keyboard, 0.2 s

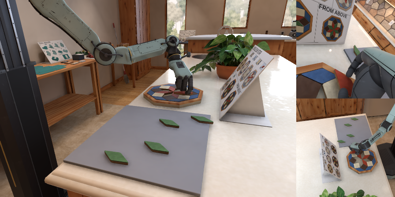R 169 329 917, 0 100 -1, 29 -1 -96, 19, tips 23 30 129, 23 81 131, 8 55 76, -13 51 67. Base. Camera 1297, -1 36 93, 100 3 0

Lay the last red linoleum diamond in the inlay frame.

> d6 f1 w45 q3 x15
